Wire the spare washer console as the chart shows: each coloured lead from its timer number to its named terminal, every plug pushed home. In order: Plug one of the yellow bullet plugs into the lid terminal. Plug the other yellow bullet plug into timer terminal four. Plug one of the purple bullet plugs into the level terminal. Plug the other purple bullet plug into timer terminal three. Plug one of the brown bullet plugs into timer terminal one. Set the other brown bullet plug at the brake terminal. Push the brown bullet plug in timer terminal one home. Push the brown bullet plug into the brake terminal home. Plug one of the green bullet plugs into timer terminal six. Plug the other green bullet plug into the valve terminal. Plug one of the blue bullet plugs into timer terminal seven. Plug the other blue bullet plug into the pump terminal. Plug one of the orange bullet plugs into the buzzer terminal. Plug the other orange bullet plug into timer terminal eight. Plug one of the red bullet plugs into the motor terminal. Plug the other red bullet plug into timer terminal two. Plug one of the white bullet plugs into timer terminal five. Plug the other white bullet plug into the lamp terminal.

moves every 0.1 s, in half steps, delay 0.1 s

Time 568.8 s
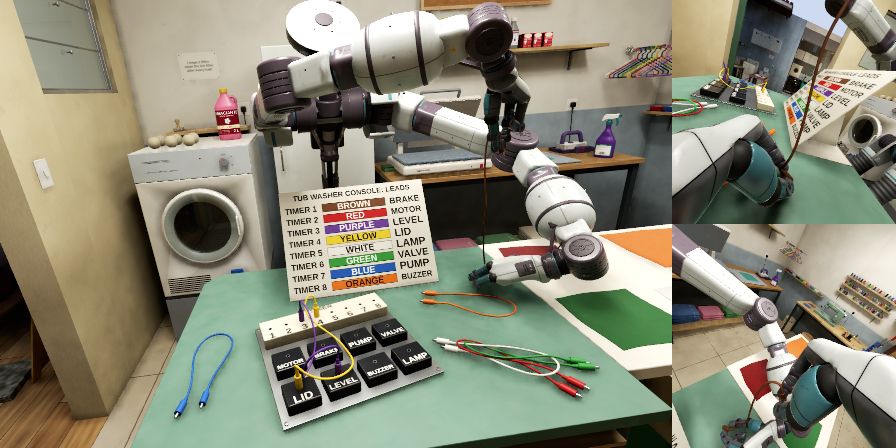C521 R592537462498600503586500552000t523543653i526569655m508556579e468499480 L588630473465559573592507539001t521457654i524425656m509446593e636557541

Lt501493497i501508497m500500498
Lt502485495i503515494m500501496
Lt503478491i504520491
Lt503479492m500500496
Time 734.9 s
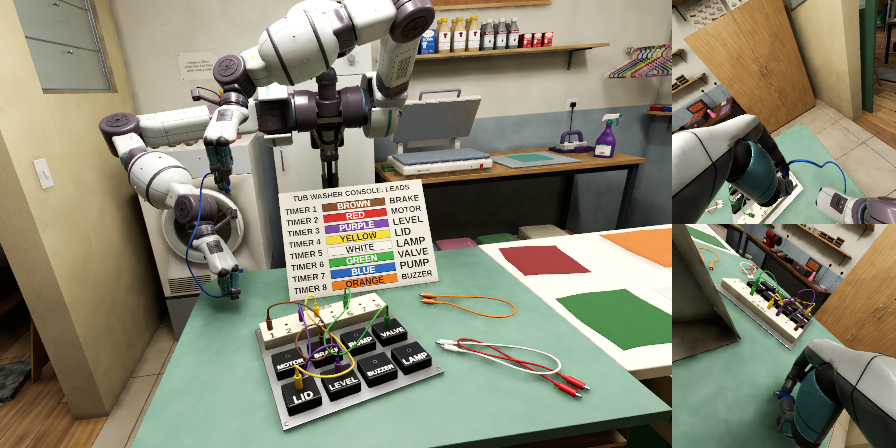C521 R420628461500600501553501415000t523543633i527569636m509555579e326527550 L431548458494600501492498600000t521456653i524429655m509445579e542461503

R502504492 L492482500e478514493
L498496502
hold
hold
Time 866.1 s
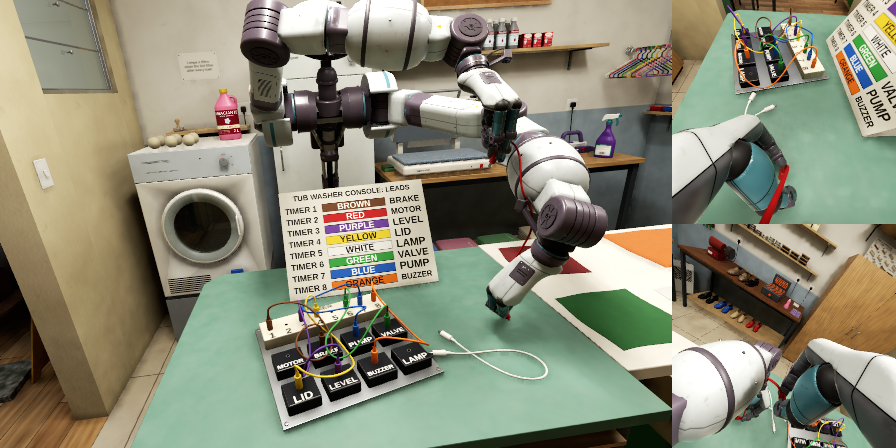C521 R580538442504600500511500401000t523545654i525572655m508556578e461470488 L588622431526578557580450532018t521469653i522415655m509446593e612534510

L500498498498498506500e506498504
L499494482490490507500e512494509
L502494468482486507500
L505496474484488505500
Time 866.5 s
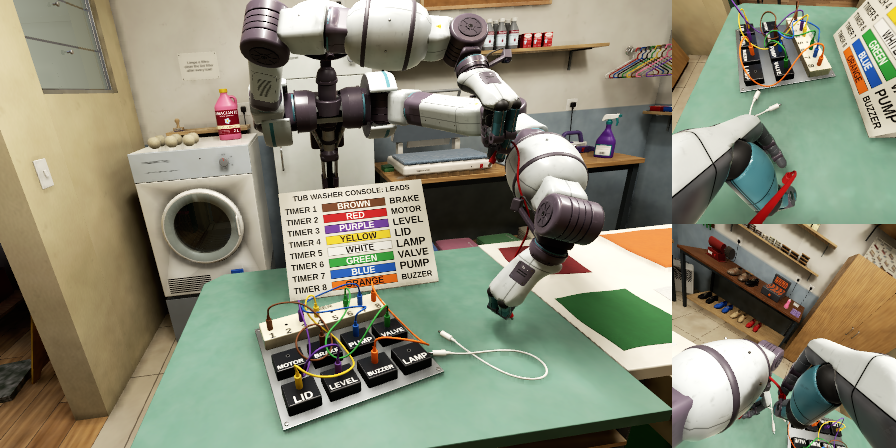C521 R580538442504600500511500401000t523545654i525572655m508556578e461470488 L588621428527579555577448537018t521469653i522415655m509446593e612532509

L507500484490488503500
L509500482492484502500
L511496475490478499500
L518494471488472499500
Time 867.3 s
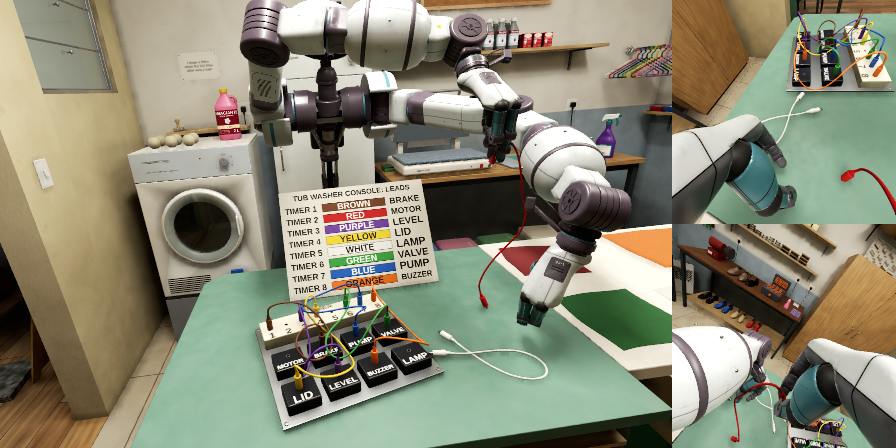C521 R580538442504600500511500401000t523545654i525572655m508556578e461470488 L595620418506588548559458569018t521469653i522415655m509446593e618531514

L546490498485466521500e555508553
L550492507485468523500
L551490511485470525500
L551492513483472527500
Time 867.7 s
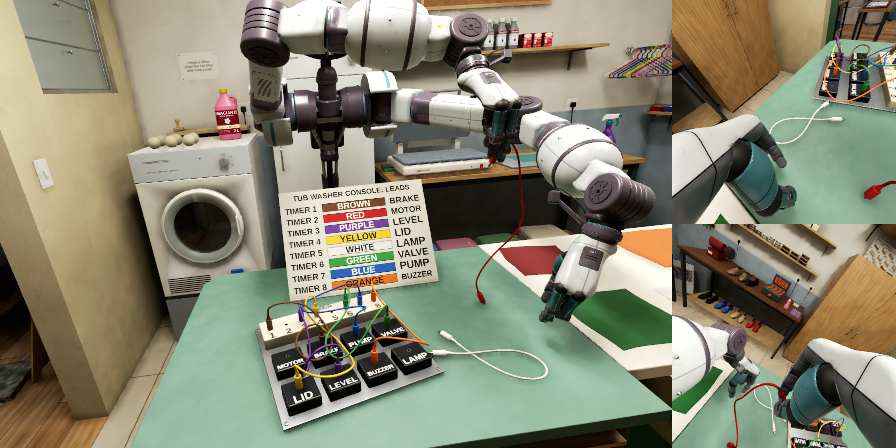C521 R580538442504600500511500401000t523545654i525572655m508556578e461470488 L604617417482591537545474585018t521469653i522415655m509446593e629532524

L551492515481472527500
L549492517483474527500
L543492516485478525500
L531496514487484517500e529512548
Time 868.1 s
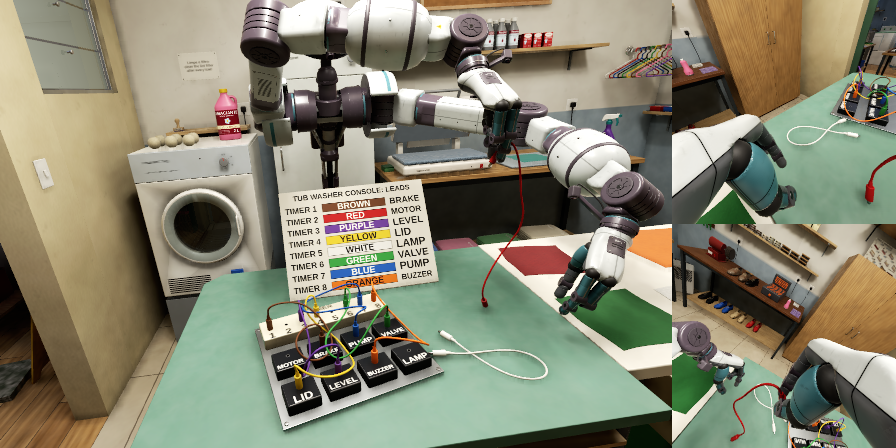C521 R580538442504600500511500401000t523545654i525572655m508556578e461470488 L613615419459589520530493595018t521469653i522415655m509446593e640537539

L518498509491490510500
L506500502496494506500
L500500500
hold
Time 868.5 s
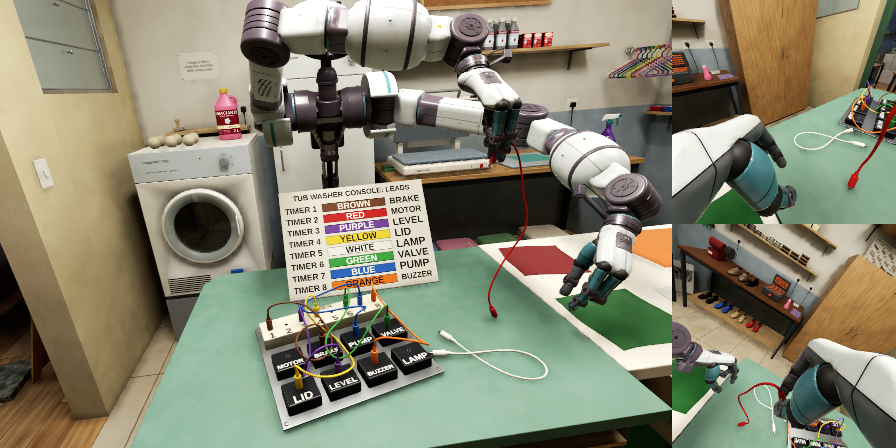C521 R580538442504600500511500401000t523545654i525572655m508556578e461470488 L616615420451587512523500597018t521469653i522415655m509446593e644539547

hold
hold
hold
hold
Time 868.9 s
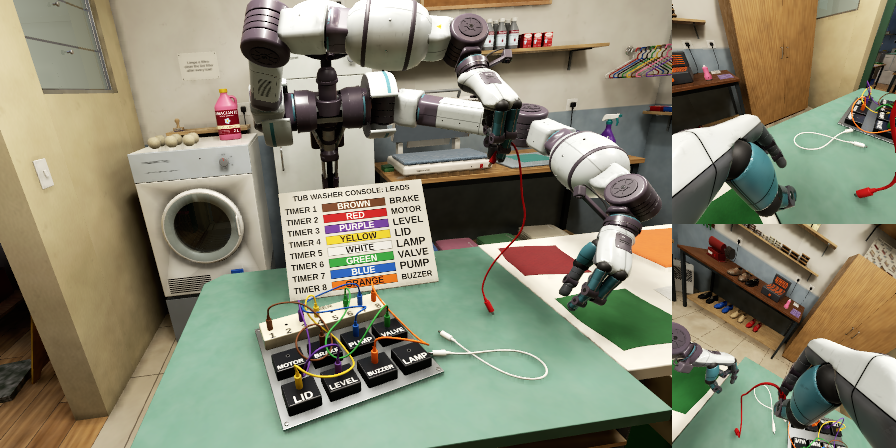C521 R580538442504600500511500401000t523545654i525572655m508556578e461470488 L617615420451587512523500597018t521469653i522415655m509446593e645539547

hold
hold
hold
hold
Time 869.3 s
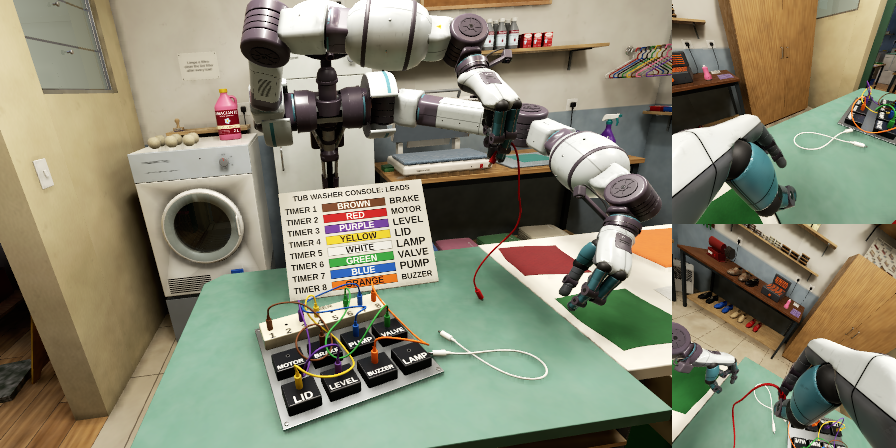C521 R580538442504600500511500401000t523545654i525572655m508556578e461470488 L616615420451587512523500597018t521469653i522415655m509446593e645539547

hold
hold
hold
hold
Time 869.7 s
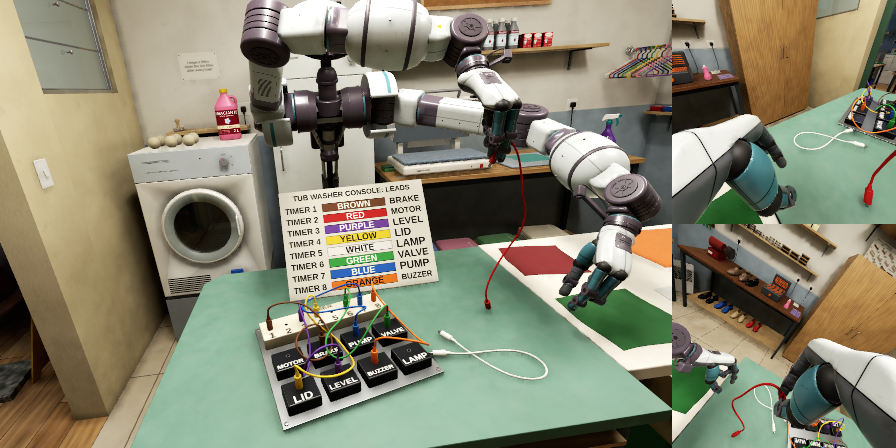C521 R580538442504600500511500401000t523545654i525572655m508556578e461470488 L616615420451587512523500597018t521469653i522415655m509446593e645539547

hold
hold
hold
hold
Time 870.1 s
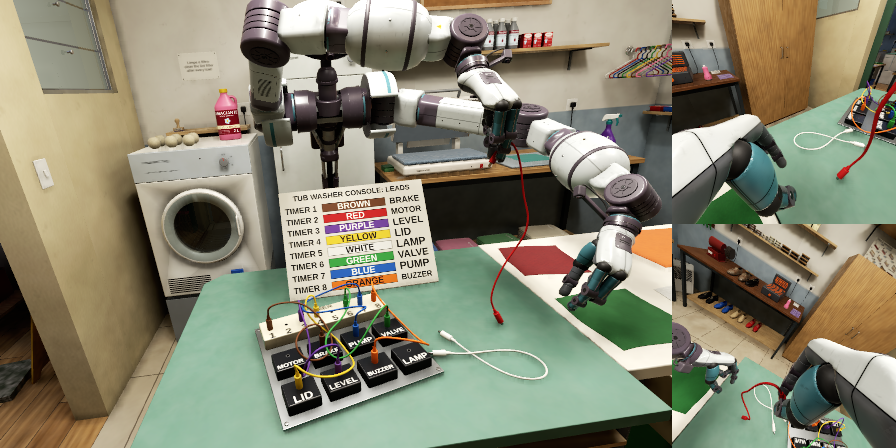C521 R580538442504600500511500401000t523545654i525572655m508556578e461470488 L616615420451587512523500597018t521469653i522415655m509446593e645539547

hold
hold
hold
hold
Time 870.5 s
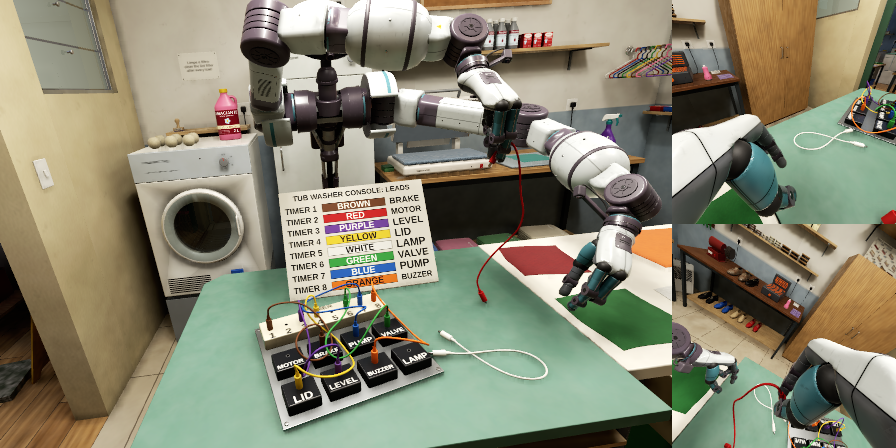C521 R580538442504600500511500401000t523545654i525572655m508556578e461470488 L616615420451587512523500597018t521469653i522415655m509446593e645539547

hold
hold
hold
hold
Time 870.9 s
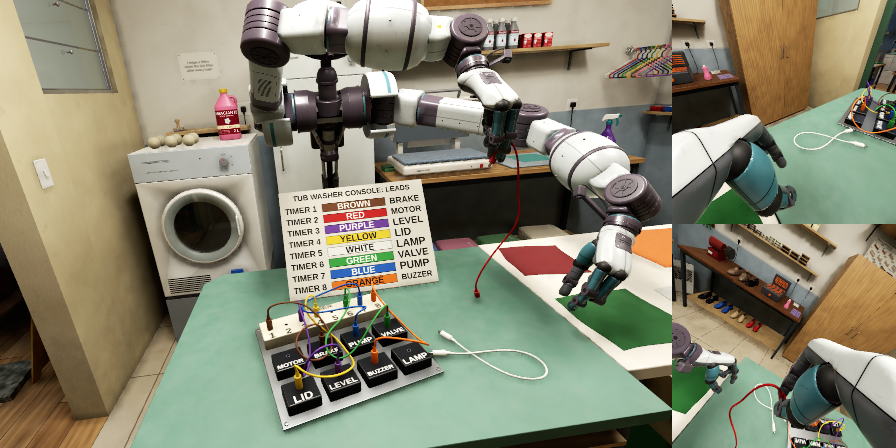C521 R580538442504600500511500401000t523545654i525572655m508556578e461470488 L616615420451587512523500597018t521469653i522415655m509446593e645539547

hold
hold
hold
hold
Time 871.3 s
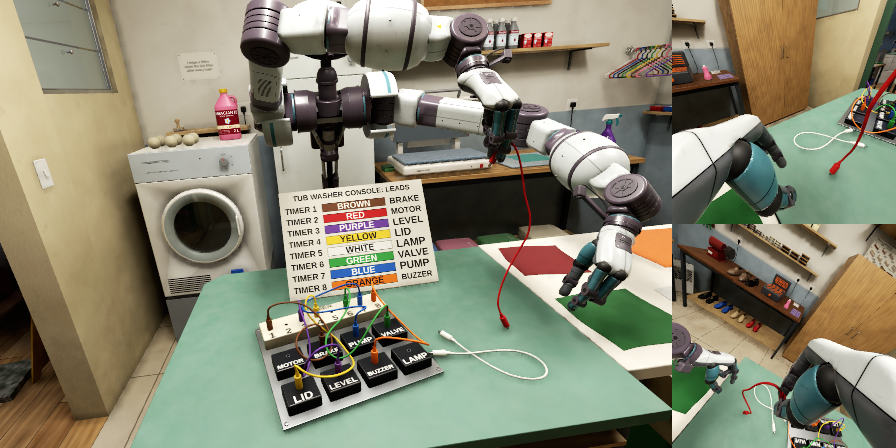C521 R580538442504600500511500401000t523545654i525572655m508556578e461470488 L616615420451587512523500597018t521469653i522415655m509446593e645539547

hold
hold
hold
hold
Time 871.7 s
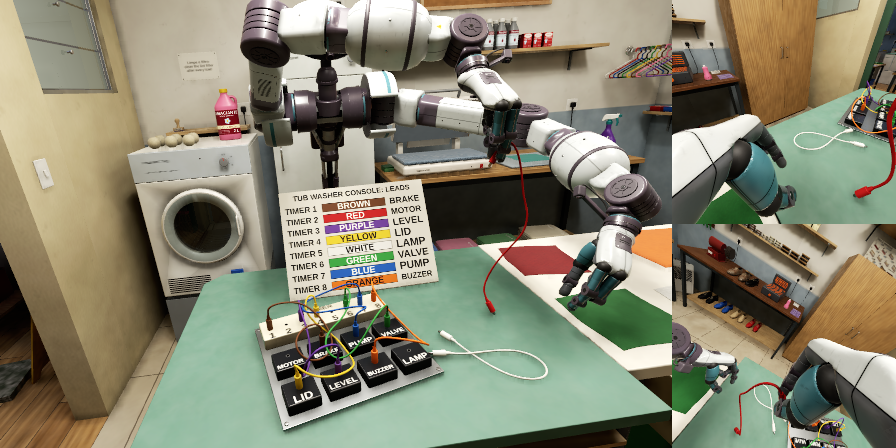C521 R580538442504600500511500401000t523545654i525572655m508556578e461470488 L616615420451587512523500597018t521469653i522415655m509446593e645539547

hold
hold
hold
hold
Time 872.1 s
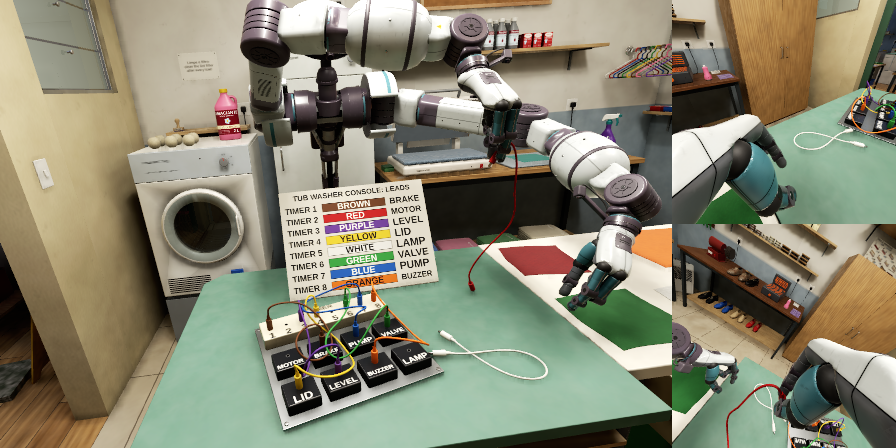C521 R580538442504600500511500401000t523545654i525572655m508556578e461470488 L616615420451587512523500597018t521469653i522415655m509446593e645539547

hold
hold
hold
hold
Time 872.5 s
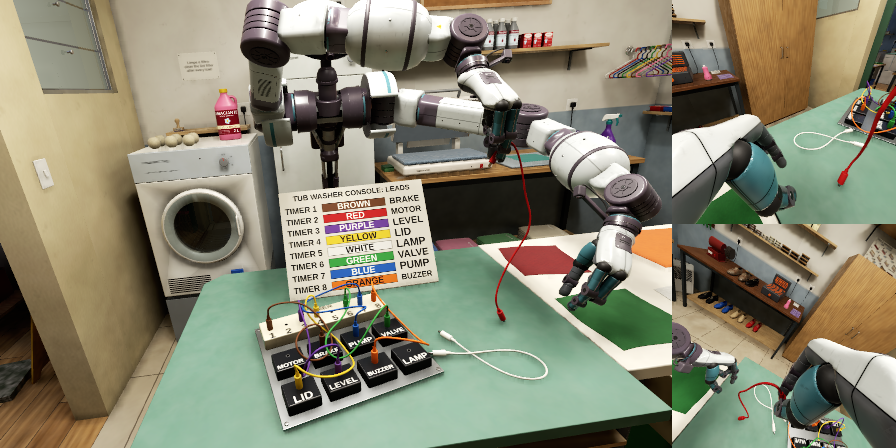C521 R580538442504600500511500401000t523545654i525572655m508556578e461470488 L616615420451587512523500597018t521469653i522415655m509446593e645539547

hold
hold
hold
hold
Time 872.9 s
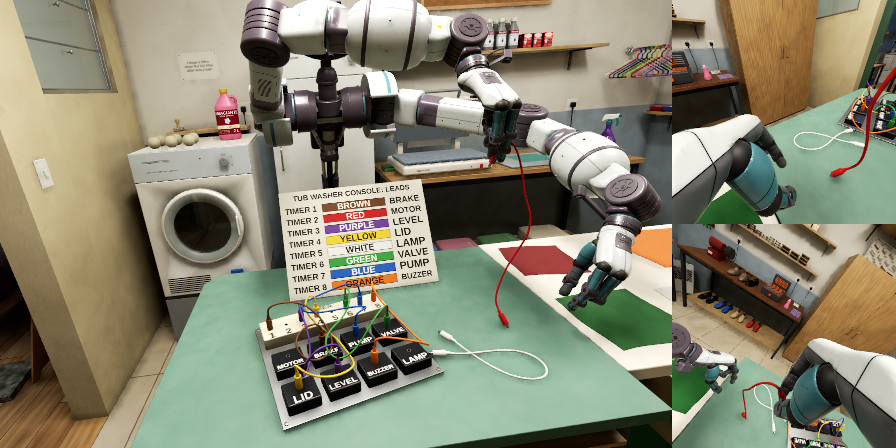C521 R580538442504600500511500401000t523545654i525572655m508556578e461470488 L616615420451587512523500597018t521469653i522415655m509446593e645539547

hold
hold
hold
hold
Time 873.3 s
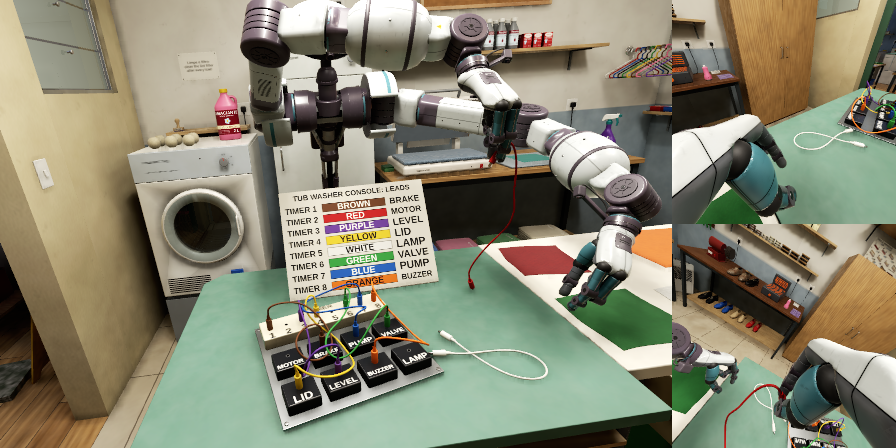C521 R580538442504600500511500401000t523545654i525572655m508556578e461470488 L616615420451587512523500597018t521469653i522415655m509446593e645539547

hold
hold
Rt505520493i503478491
hold
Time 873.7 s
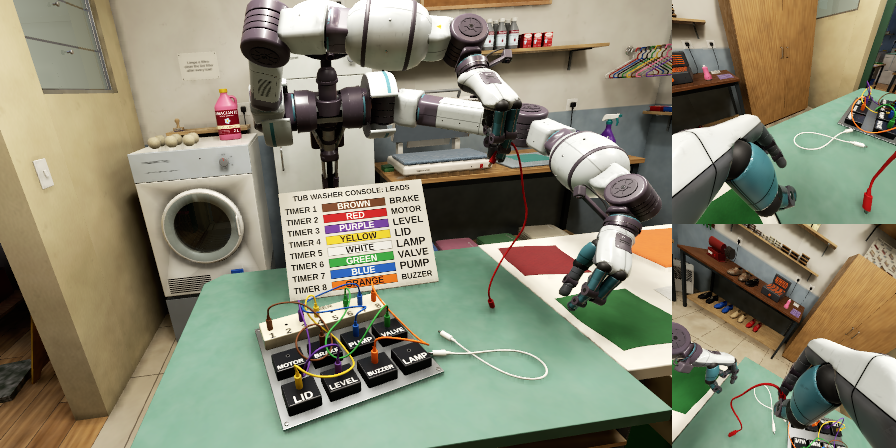C521 R580538442504600500511500401000t523545654i525572655m508556578e461470488 L616615420451587512523500597018t521469653i522415655m509446593e645539547

hold
hold
hold
hold
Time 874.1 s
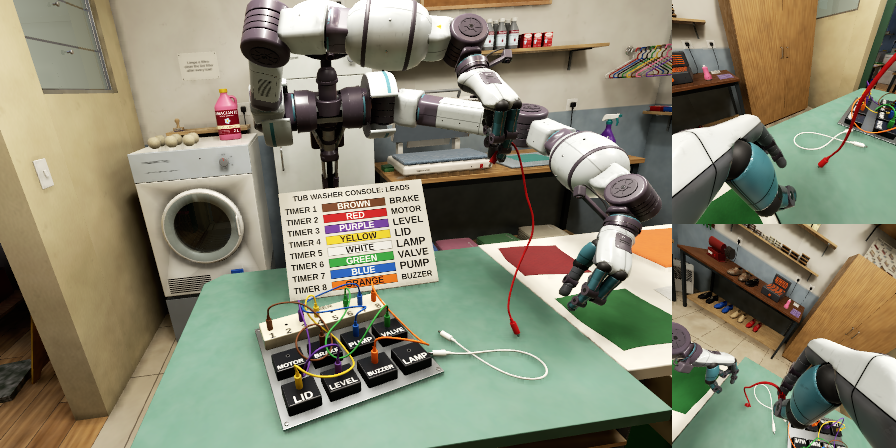C521 R580538442504600500511500401000t524545654i527571655m508556578e461470488 L616615420451587512523500597018t521469653i522415655m509446593e645539547

hold
hold
hold
hold
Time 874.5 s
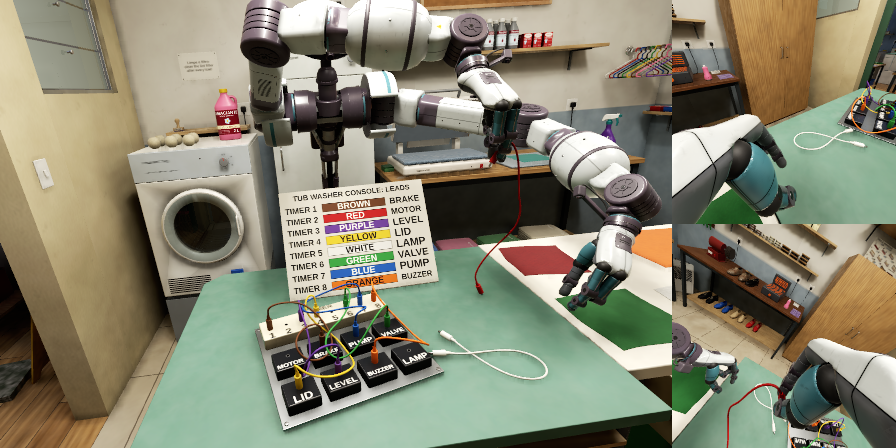C521 R580538442504600500511500401000t524545654i527571655m508556578e461470488 L616615420451587512523500597018t521469653i522415655m509446593e645539547

hold
hold
hold
hold
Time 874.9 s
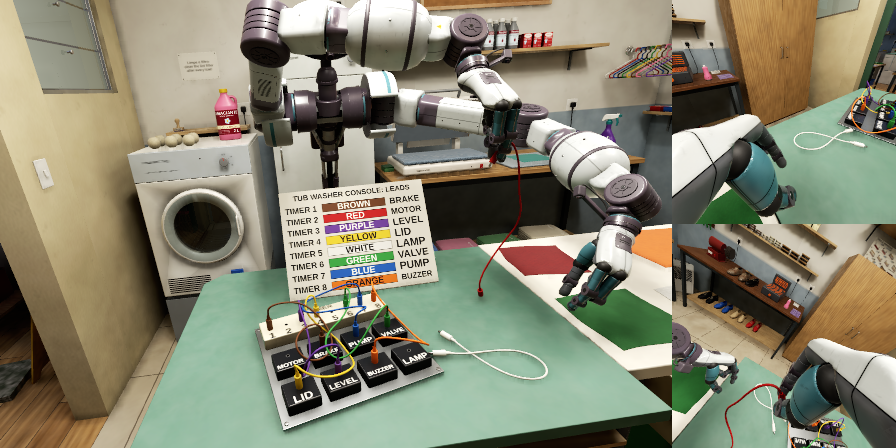C521 R580538442504600500511500401000t524545654i527571655m508556578e461470488 L616615420451587512523500597018t521469653i522415655m509446593e645539547

hold
hold
hold
hold
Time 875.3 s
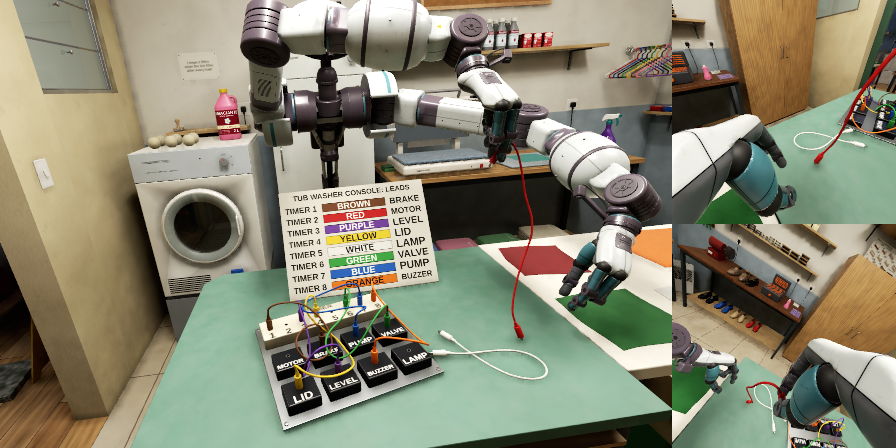C521 R580538442504600500511500401000t524545654i527571655m508556578e461470488 L616615420451587512523500597018t521469653i522415655m509446593e645539547

hold
hold
hold
hold
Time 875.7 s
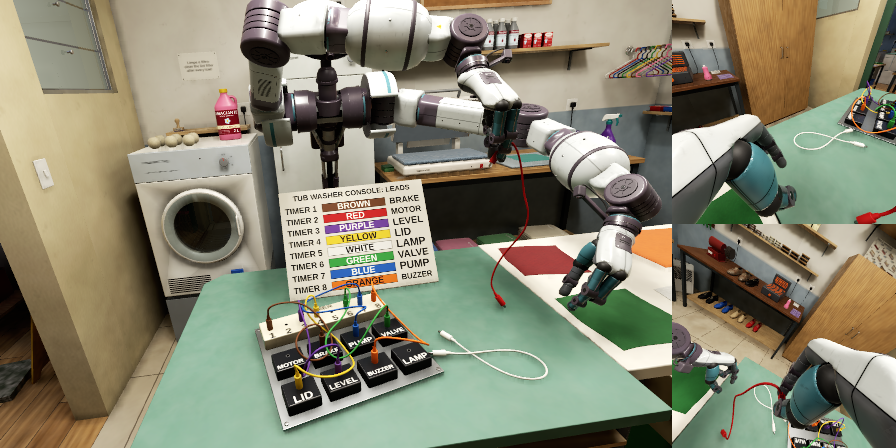C521 R580538442504600500511500401000t524545654i527571655m508556578e461470488 L616615420451587512523500597018t521469653i522415655m509446593e645539547

hold
hold
hold
hold
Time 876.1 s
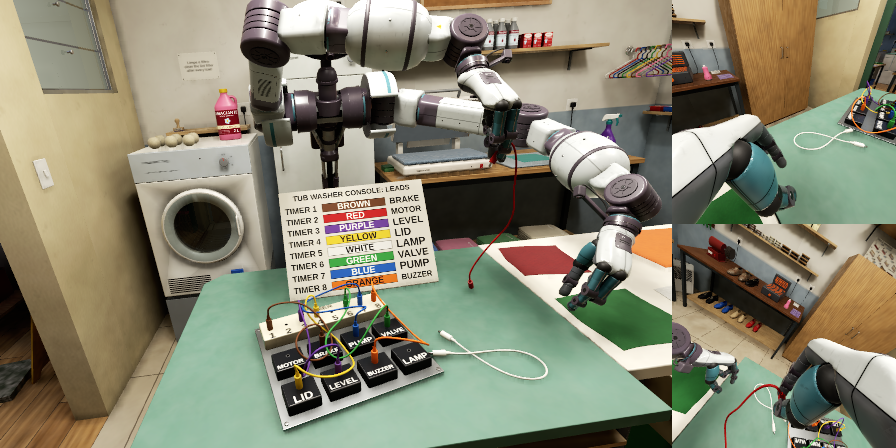C521 R580538442504600500511500401000t524545654i527571655m508556578e461470488 L616615420451587512523500597018t521469653i522415655m509446593e645539547

hold
hold
hold
hold
